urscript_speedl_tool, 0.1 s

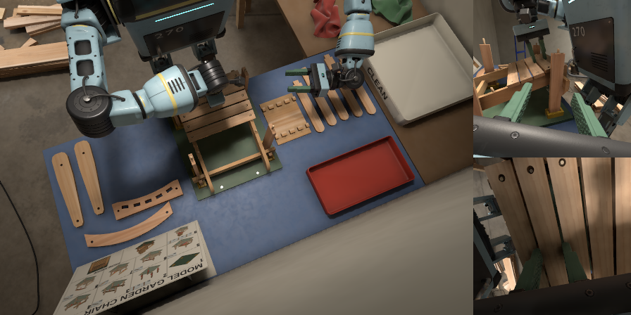R -60 937 492, -9 96 26, 37 27 -89, 31. L 210 940 550, -100 2 -3, -3 19 98, 60. Base. Camera 1112, 3 96 28, 100 -3 0

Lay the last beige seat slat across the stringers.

speedl(in_tool([0.000, 0.000, 0.000, 0.00, 0.03, -0.01]), a=5) # right
rq_move(149) # right
speedl(in_tool([0.000, 0.000, 0.000, 0.00, 0.00, 0.00]), a=5) # left
rq_move(116) # left
set_base([0.000, 0.000, 0.00])
